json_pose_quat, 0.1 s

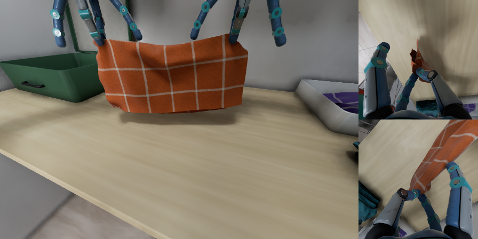R 465 -76 1005, -7 9 -99, 98 -17 -8, 0, tips 0 -2 120, 75 0 122, 0 6 121, -83 0 119. L 467 190 1004, -7 -10 -99, 96 25 -9, 0, tips 0 4 124, 75 0 121, 0 -9 124, -76 0 122. Base. Head 4 34. Camera 166 6 1013, 83 6 -56, 7 -100 0
{"right": {"position": [0.465, -0.076, 1.005], "rotation": [0.056, -0.765, -0.642, -0.003], "gripper": 0.000, "thumb": [0.000, -0.002, 0.120], "index": [0.075, 0.000, 0.122], "middle": [0.000, 0.006, 0.121], "ring": [-0.083, 0.000, 0.119]}, "left": {"position": [0.467, 0.190, 1.004], "rotation": [0.002, 0.611, 0.789, -0.060], "gripper": 0.000, "thumb": [0.000, 0.004, 0.124], "index": [0.075, 0.000, 0.121], "middle": [0.000, -0.009, 0.124], "ring": [-0.076, 0.000, 0.122]}, "base": [0.000, 0.000, 0.000], "head": [0.071, 0.593]}

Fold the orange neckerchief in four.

{"right": {"position": [0.487, -0.076, 1.004], "rotation": [0.032, -0.775, -0.631, -0.023], "thumb": [0.000, 0.020, 0.103], "middle": [0.000, -0.026, 0.091], "ring": [-0.085, 0.000, 0.117]}, "left": {"position": [0.489, 0.191, 1.004], "rotation": [0.022, 0.602, 0.797, -0.034], "thumb": [0.000, -0.026, 0.100], "index": [0.075, 0.000, 0.122], "middle": [0.000, 0.030, 0.088]}}
